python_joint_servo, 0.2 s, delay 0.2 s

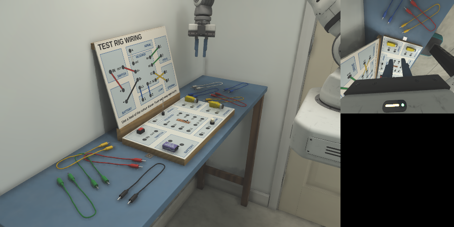R joints 23 44 81 12 67 40, 621 -190 1054, -9 24 -97, -93 -37 0, 22. Torso joints 613. Base. Camera 91 908 1346, 48 -77 -43, -85 -53 0
arm.servo_j([0.396, 0.760, 1.408, 0.202, 1.163, 0.693])
arm.gripper.move(0.022)
torso.move(0.613)
base.move(0.000, 0.000, 0.000)

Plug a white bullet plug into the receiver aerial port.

arm.servo_j([0.484, 0.872, 1.303, 0.286, 1.151, 0.862])
